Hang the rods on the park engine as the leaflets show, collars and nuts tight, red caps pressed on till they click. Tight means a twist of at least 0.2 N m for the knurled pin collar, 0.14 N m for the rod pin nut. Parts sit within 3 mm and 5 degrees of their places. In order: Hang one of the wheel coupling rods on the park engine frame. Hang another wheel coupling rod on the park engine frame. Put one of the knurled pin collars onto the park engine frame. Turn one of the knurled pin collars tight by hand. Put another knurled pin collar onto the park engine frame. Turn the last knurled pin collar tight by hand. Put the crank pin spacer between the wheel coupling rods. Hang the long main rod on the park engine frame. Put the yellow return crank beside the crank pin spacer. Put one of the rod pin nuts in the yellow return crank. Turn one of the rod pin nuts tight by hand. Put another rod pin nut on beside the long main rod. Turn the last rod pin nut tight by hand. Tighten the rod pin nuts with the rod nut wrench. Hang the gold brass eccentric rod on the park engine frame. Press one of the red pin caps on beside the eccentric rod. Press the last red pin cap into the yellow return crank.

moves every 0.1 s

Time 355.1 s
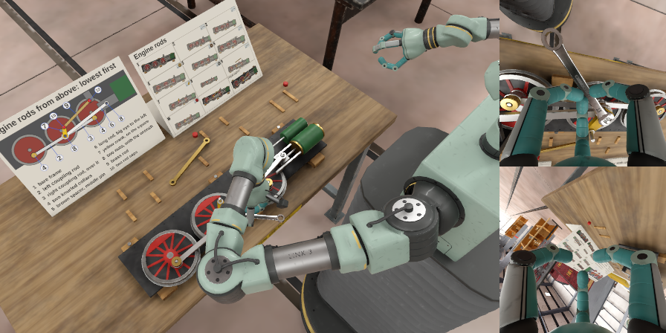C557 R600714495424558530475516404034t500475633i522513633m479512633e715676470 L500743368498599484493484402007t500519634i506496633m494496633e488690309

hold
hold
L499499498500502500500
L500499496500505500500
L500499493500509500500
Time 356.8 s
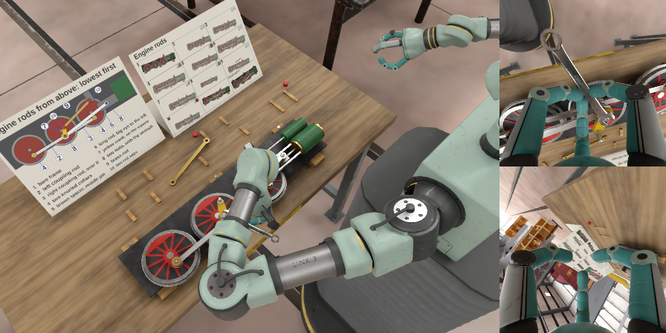C557 R600714495424557530475516404034t500475633i522513633m479512633e715676470 L499743361492599486455484412007t500519633i506496633m494496633e490686300

hold
L498499497500503500500
hold
hold
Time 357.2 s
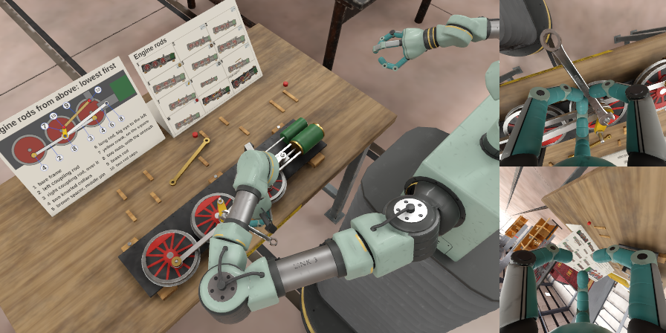C557 R600714495424558530475516404034t500475633i522513633m479512633e715676471 L499743360491599486449484416007t500519633i506496633m494496633e490686299

hold
L499499500501498500500
L500499502501494500500
L500499503500493500500
hold
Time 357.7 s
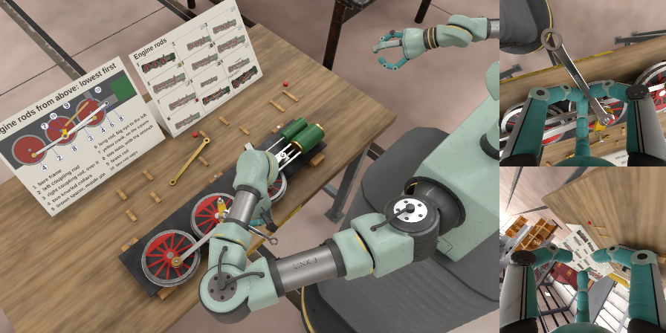C557 R600714495424557530475516404034t500475633i522513633m479512633e715676471 L499743360491599487451484414007t500519633i506496633m494496633e490686299

L501499501
L503498499
L504498498
L506499498
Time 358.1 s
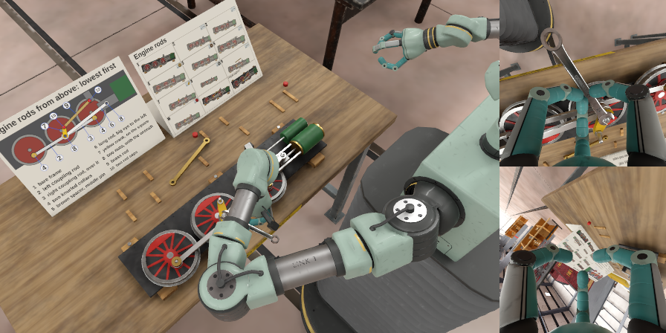C557 R600714495424558530475516404034t500475633i522513633m479512633e715676471 L499743361492599486454484413007t500519634i506496633m494496633e490686300

L507499497
L507499497
L507499497
L507499498
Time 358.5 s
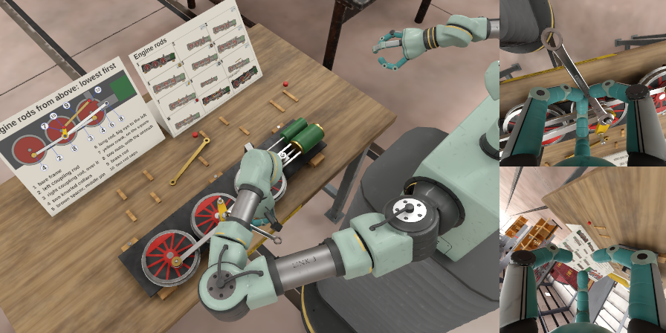C557 R600714495424558530475516404034t500475633i522513633m479512633e715676470 L501743360492599486454484413007t500519634i506496633m494496633e490687300

L507499498
L506499498
L505498498
L504498498
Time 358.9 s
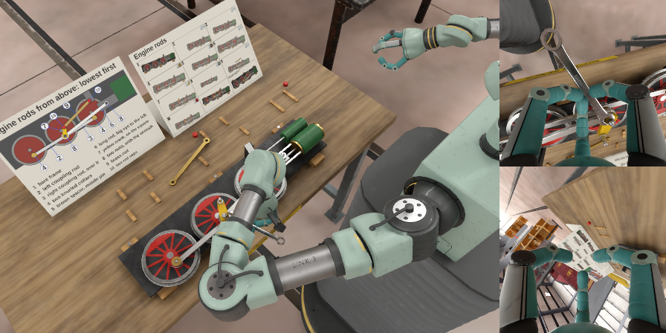C557 R600714495424558530475516404034t500475633i522513633m479512633e715676470 L503743360492599486454484413007t500519634i506496633m494496633e490687300

hold
hold
hold
L500496499
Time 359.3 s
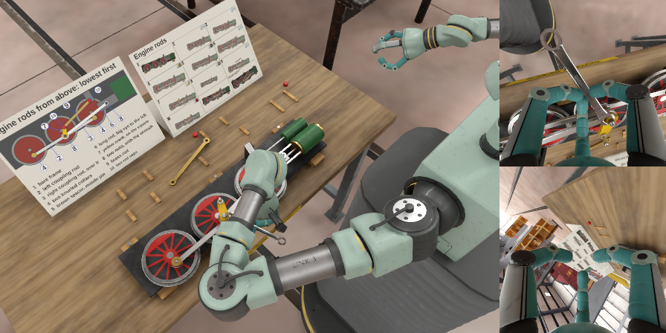C557 R600714495424558530475516404034t500475633i522513633m479512633e715676470 L504743360492599486454484413007t500519634i506496633m494496633e490687300

L500492499
L500485499
L502481501
L508480508501503500500
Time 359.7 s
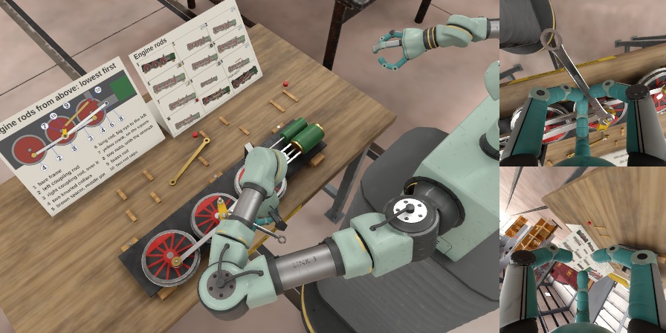C557 R600714495424558530475516404034t500475633i522513633m479512633e715676470 L504741360492599486454484413007t500519634i506496633m494496633e489685300

L517482516501507500500
L526486527500513500500
L533491534500516500500
L537496539500518499500e492502562
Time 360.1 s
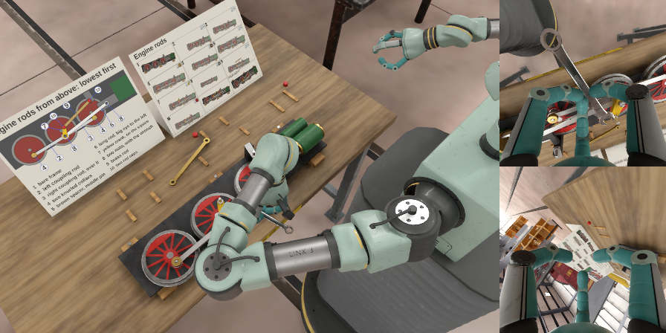C557 R600714495424558530475516405034t500475633i522513633m479512633e715676470 L510735367490599488444484419007t500519634i506496633m494496633e487685311

L539500541500519499500e494497565
L539502541500519499500
L539504540500520500500
L539506540500519500500
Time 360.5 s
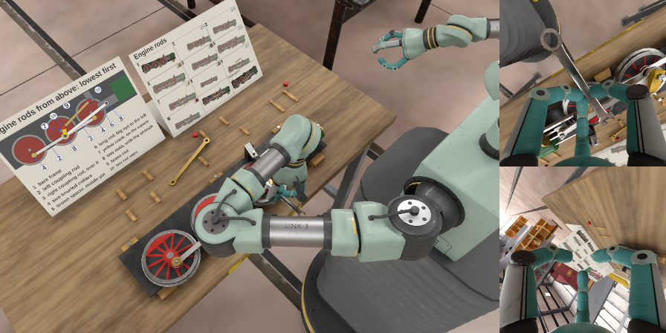C557 R600714495424558530475516404034t500475633i522513633m479512633e715676470 L523736381488599489428484433007t500519634i506496633m494496633e486684333

L538509539500519500500
L536511537500518500500
L533514534501516500500
L525515526501512500500e513502539
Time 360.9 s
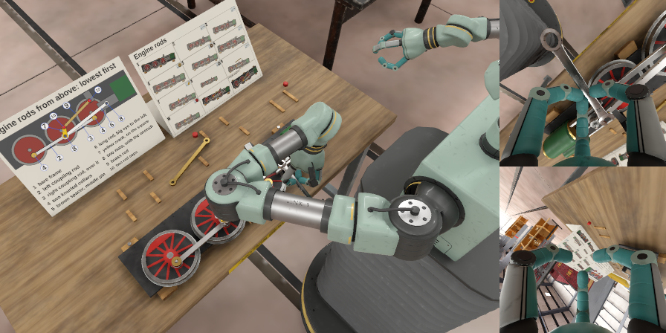C557 R600714495424558530475516404034t500475633i522513633m479512633e715676470 L535740394486599492416484449007t500519634i506496633m494496633e490687353

L517515517501508500500
L509510508500505500500
hold
hold
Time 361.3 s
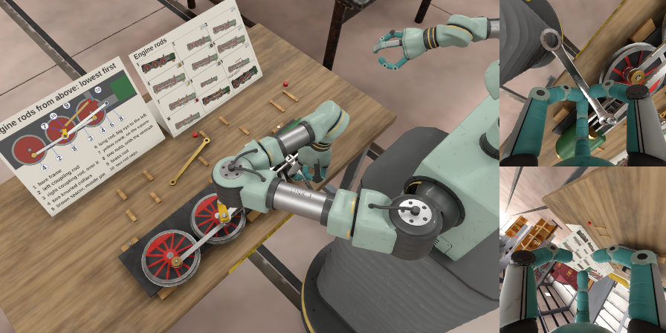C557 R600714495424558530475516404034t500475633i522513633m479512633e715676470 L539744399485599493412484456007t500519634i506496633m494496633e492687360

hold
hold
hold
hold
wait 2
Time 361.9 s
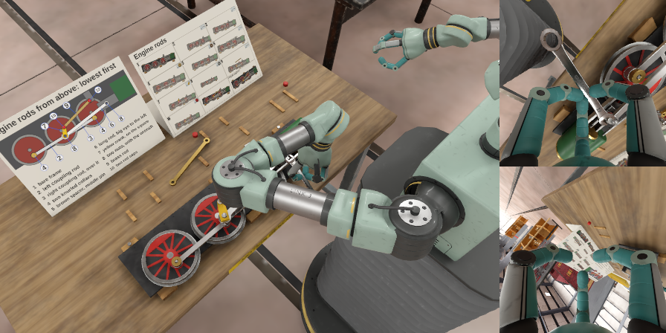C557 R600714495424558529475516404034t500475633i522513633m479512633e715676470 L539744399485599493412484456007t500519634i506496633m494496633e492687360

hold
hold
L500499498
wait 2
L499499499
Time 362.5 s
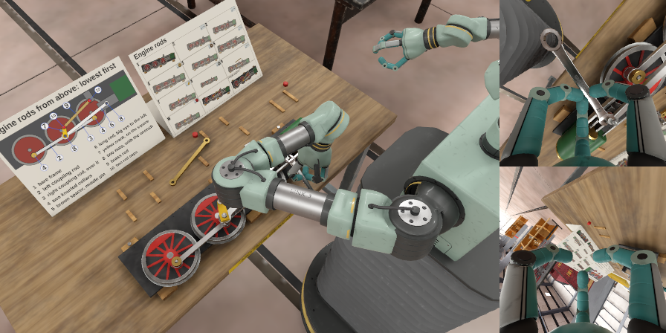C557 R600714495424558529475516404034t500475633i522513633m479512633e715676470 L539744398485599493412484456007t500519634i506496633m494496633e492687360

L497500500
L496500501
L496501501
L496501502501501499500
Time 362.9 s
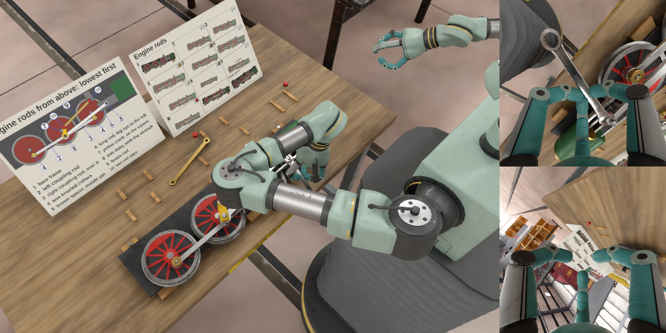C557 R600714495424558530475516404034t500475633i522513633m479512633e715676470 L538745399486599493412484456007t500519634i506496633m494496633e492687359

L496501502
L495500502
L496499503
L496499503
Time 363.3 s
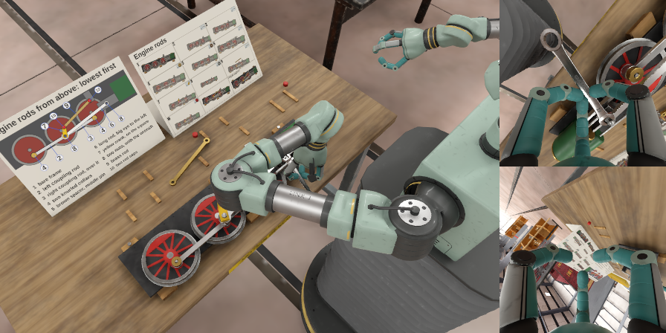C557 R600714495424558529475516404034t500475633i522513633m479512633e715676470 L536745400486599494411485456007t500519634i506496633m494496633e491688358

L496499504
L496499504
L495499504
L495499503
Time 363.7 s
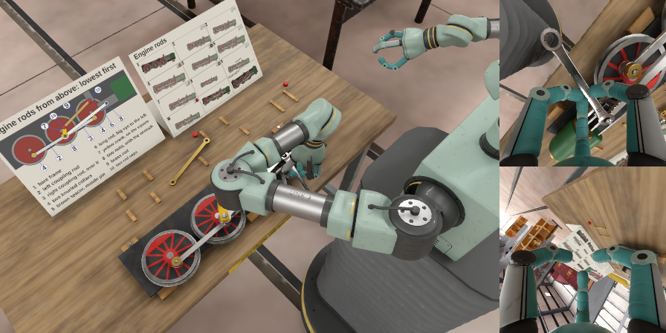C557 R600714495424558530475516404034t500475633i522513633m479512633e715676470 L535745402486599494411485456007t500519634i506496633m494496633e491687358

L495498503
L496498502
hold
L499499500
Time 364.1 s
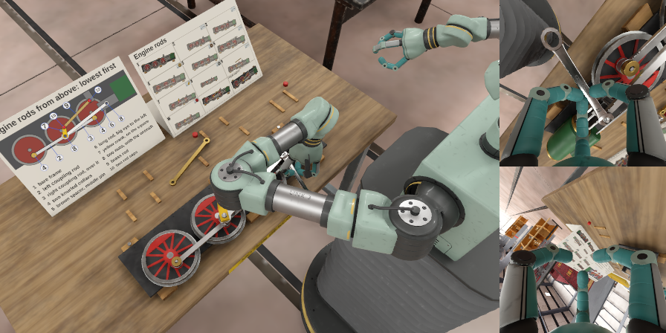C557 R600714495424558530475516404034t500475633i522513633m479512633e715676470 L534745403486599494411485456007t500519634i506496633m494496633e491687358

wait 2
L499499499500502501500
L497499497500505501500
L496498496500508500500
L494498496500510500500
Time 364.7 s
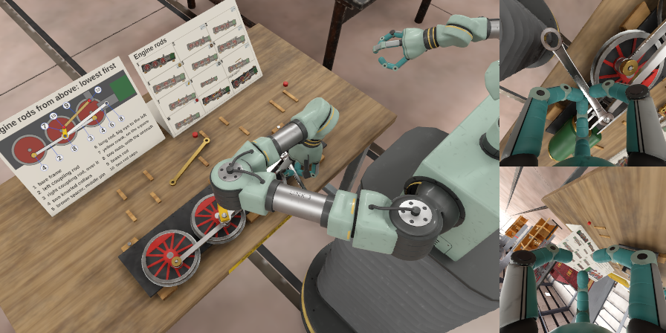C557 R600714495424557530475516404034t500475633i522513633m479512633e715676470 L533745403485599494410484460007t500519634i506496633m494496633e491686358

L494499495500511500500i495504496
L493499495500511500500
L493499496500511500500
L493499496500511500500
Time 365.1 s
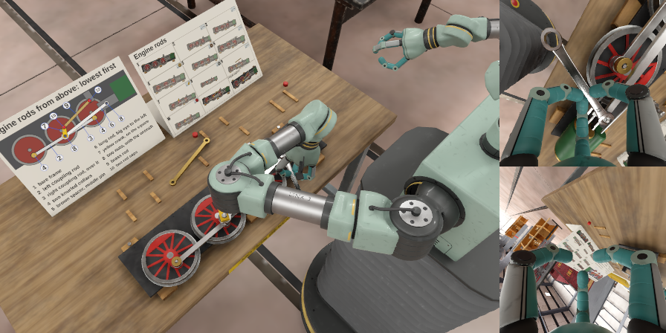C557 R600714495424557530475516404034t500475633i522513633m479512633e715676470 L531745402485599496405484471007t500519634i506496633m494496633e490685355

L493499496500511500500
L493499496500511500500
L493499497500511500500
L493499497500512500500
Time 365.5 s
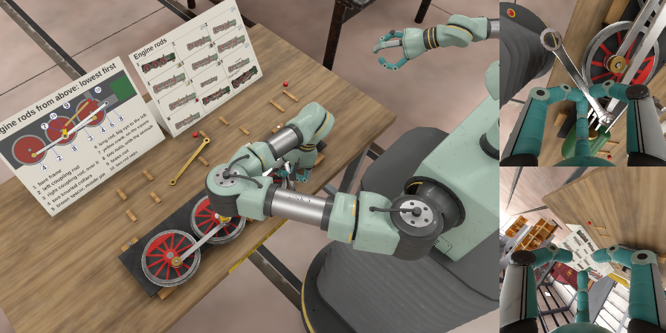C557 R600714495424557529475516404034t500475633i522513633m479512633e715676470 L530745401485599497403484484007t500519634i506496633m494496633e489684353

L492498497501512500500
L492498497501511500500
L492499497500511500500
L492499498500511500500
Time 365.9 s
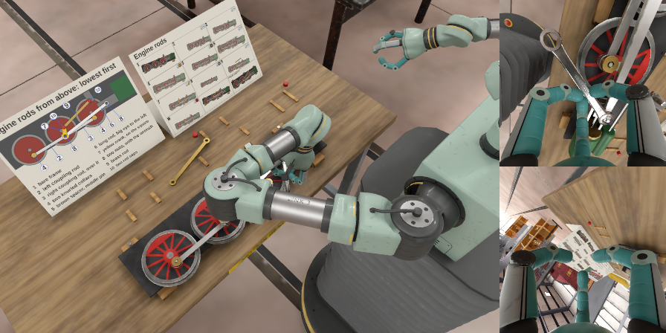C557 R600714495424557530475516404034t500475633i522513633m479512633e715676470 L527745400485599500401485496007t500519634i506496633m494496633e488682350

L494499498500509500500
hold
L497498499500503500500
hold
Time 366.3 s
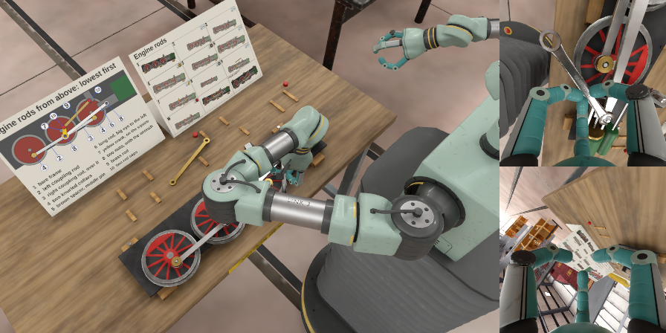C557 R600714495424557529475516404034t500475633i522513633m479512633e715676470 L526745400485599501401485504007t500519634i506496633m494496633e488682348

hold
L499499499
hold
L502499499501496500500
L504499500501493500500
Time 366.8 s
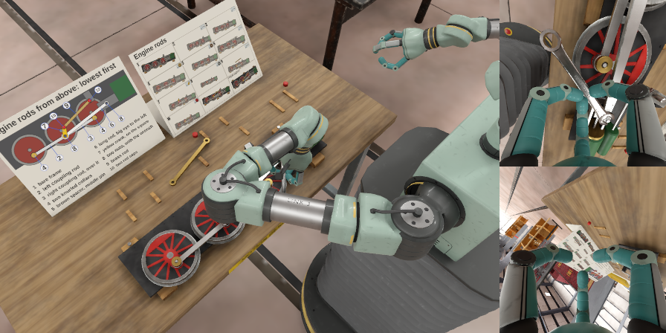C557 R600714495424557530475516404034t500475633i522513633m479512633e715676470 L526745400485599501401485504007t500519634i506496633m494496633e488681348

L504499500501493500500
hold
L502498497
L502498495
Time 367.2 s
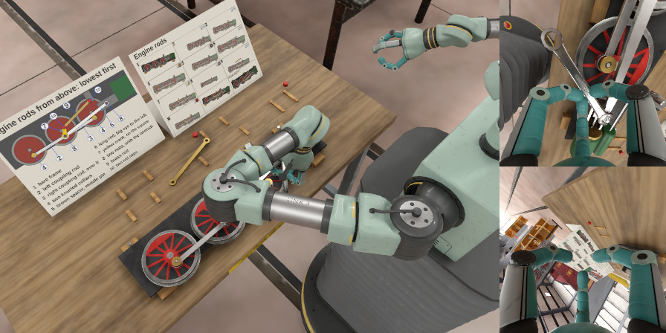C557 R600714495424558529475516404034t500475633i522513633m479512633e715676470 L527745400485599500401485497007t500519634i506496633m494496633e488682349

L501499493
L501499492
L501499492
L502499492
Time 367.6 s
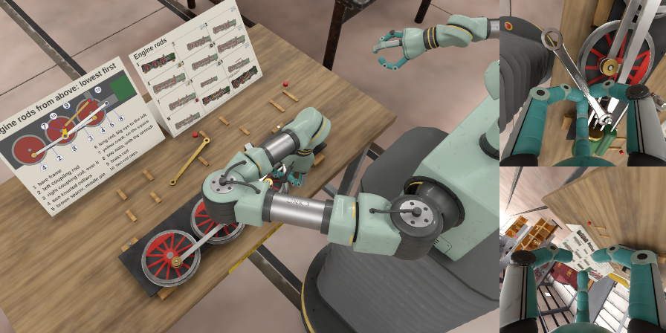C557 R600714495424558529475516404034t500475633i522513633m479512633e715676470 L527745399485599500401485497007t500519634i506496633m494496633e488682348

L502499493
L502499493
L502499493
L502499493
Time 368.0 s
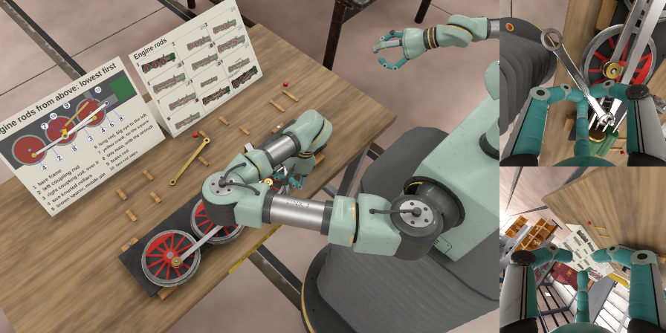C557 R600714495424558529475516404034t500475633i522513633m479512633e715676470 L528745397485599500401485497007t500519634i506496633m494496633e487682347

L501499494
hold
hold
hold
hold
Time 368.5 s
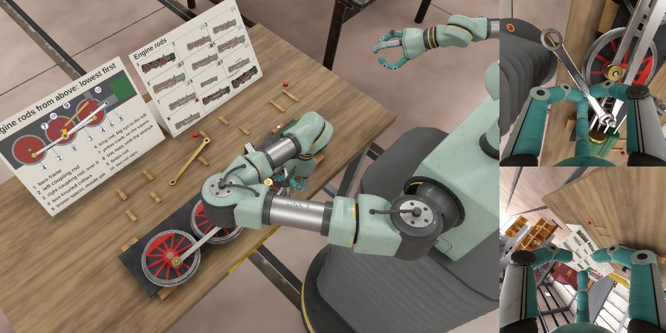C557 R600714495424558530475516404034t500475633i522513633m479512633e715676470 L528745395485599500401485497007t500519634i506496633m494496633e487683346

L500495499
L500491499
L500485499
L500480499
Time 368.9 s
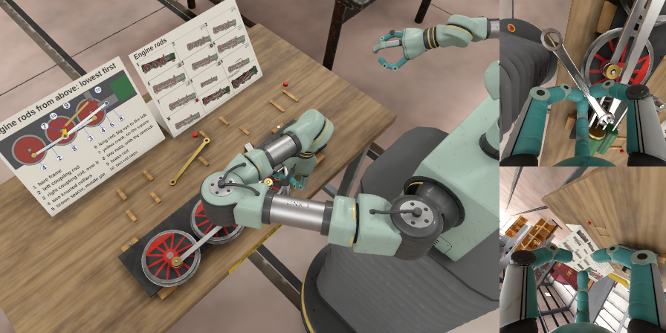C557 R600714495424558529475516404034t500475633i522513633m479512633e715676470 L528742395485599500401485497007t500519634i506496633m494496633e487681346

L500474498
L501469498
L500465498
L500464499
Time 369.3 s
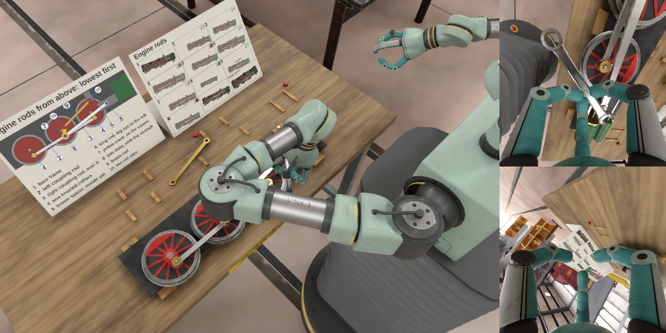C557 R600714495424558529475516404034t500475633i522513633m479512633e715676470 L528734395485599500401485497007t500519634i506496633m494496633e487675346

L500469499
L501475499
L501485498
hold
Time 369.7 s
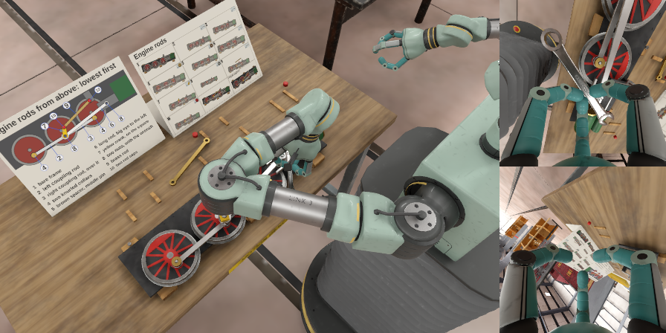C557 R600714495424557530475516404034t500475633i522513633m479512633e715676470 L528725395485599500401485497007t500519634i506496633m494496633e487670346

L500496498
hold
hold
L500499499
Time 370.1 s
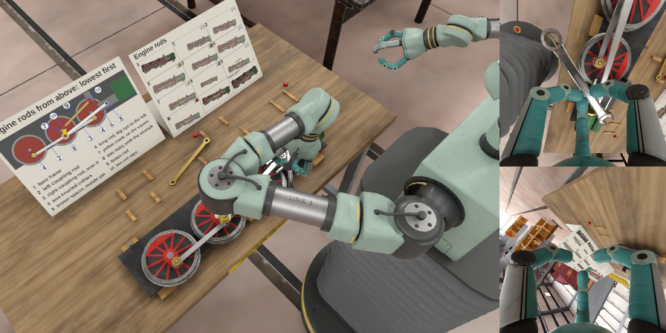C557 R600714495424558530475516404034t500475633i522513633m479512633e715676470 L528725395485599500401485497007t500519634i506496633m494496633e487669346

B502498496
B506493485
B512486469
L501499502499500500500 B517479453
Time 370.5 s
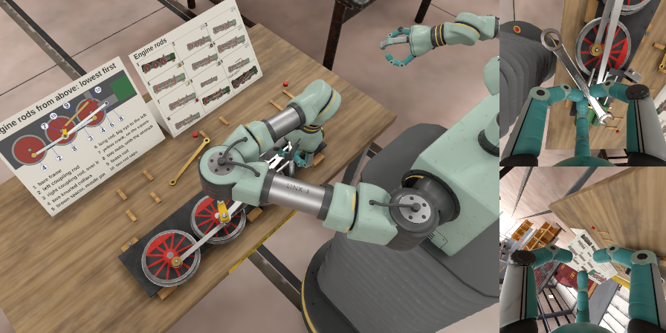C557 R609714501426558535469517406034t500475633i522513633m479512633e720676470 L531725405485599502401485504007t500519634i506496633m494496633e487669357

B522473441
B525468434
B526467431
B525468432
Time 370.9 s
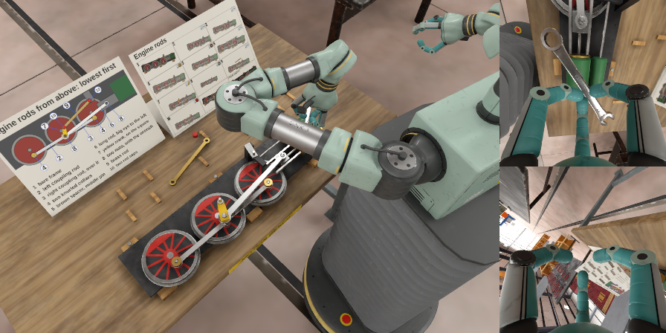C557 R637715517433558546453516413034t500475633i522513633m479512633e743676466 L544725437485599503403485521007t500519634i506496633m494496633e493669398

B523471437
L500498496 B519475447
B514482460
B508489477
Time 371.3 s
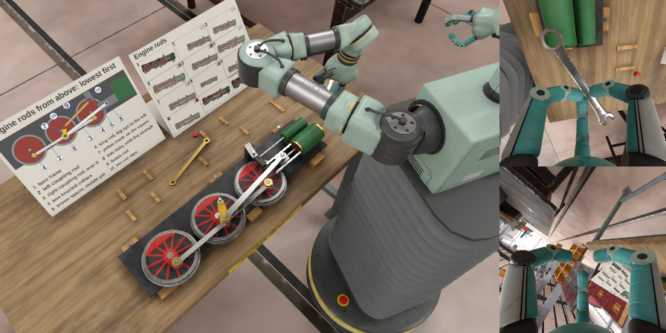C557 R667715526441557557439516422034t500475633i522513633m479512633e762676458 L562725463486599506408485537007t500519634i506496633m494496633e503669432

hold
hold
hold
hold
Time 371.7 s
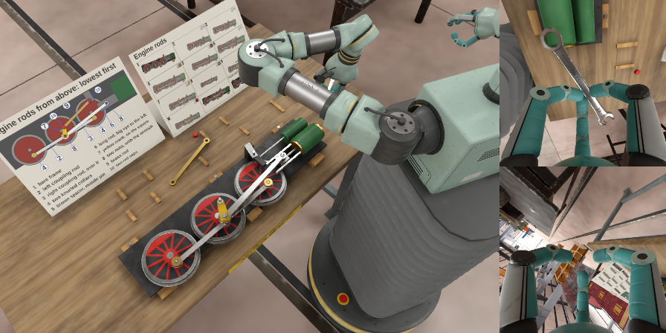C557 R667714525442557558439516422034t500475633i522513633m479512633e763676457 L562725462486599506408485537007t500519634i506496633m494496633e504669434

hold
hold
hold
hold
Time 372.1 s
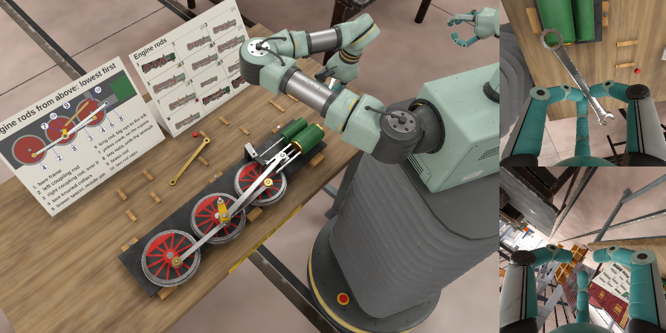C557 R668715526442558557439516422034t500475633i522513633m479512633e763676457 L562725463486599506408485537007t500519634i506496633m494496633e505669435

hold
hold
hold
hold
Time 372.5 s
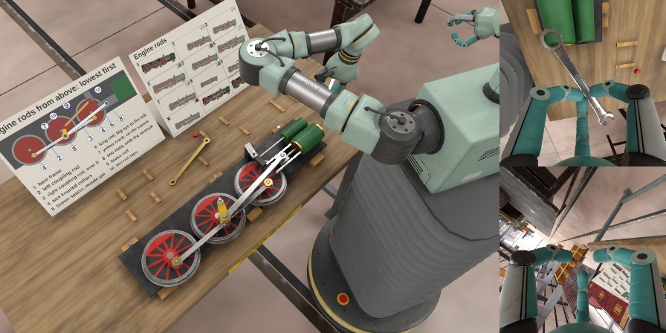C557 R668714526442558558439516422034t500475633i522513633m479512633e763676457 L562725463486599506408485537007t500519634i506496633m494496633e505669435

L503501500499505500500
L507503502499512500500
L513507505497521499500
L518510508497528499500
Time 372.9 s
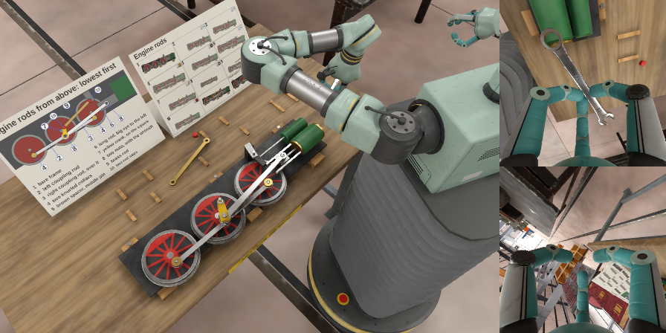C557 R668714526442558558439516422034t500475633i522513633m479512633e763676457 L564726464487599506413486547007t500519634i506496633m494496633e506669436

L521512509496533499500
L523514510496536499500
L524515510496537498500
L524516510497538498500
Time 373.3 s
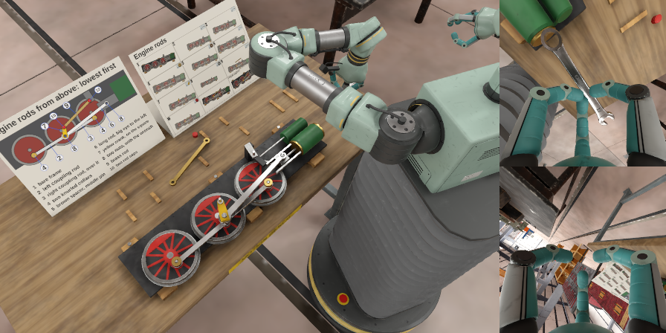C557 R668714526442558558439516422034t500475633i522513633m479512633e763676457 L573732468491599505441490580007t500519634i506496633m494496633e511670442

L523516510497538498500
L523516510498538498500
L524517511498538498500
L524518511498538498500
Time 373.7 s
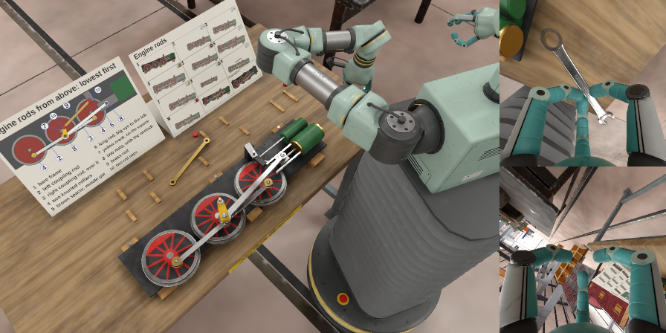C557 R668714526442558558439516422034t500475633i522513633m479512633e763676457 L581738472495600505481494598007t500519634i506496633m494496633e516672447

L524519510499538498500
L523520510499538498500
L523521510500538498500
L524523510500538498500
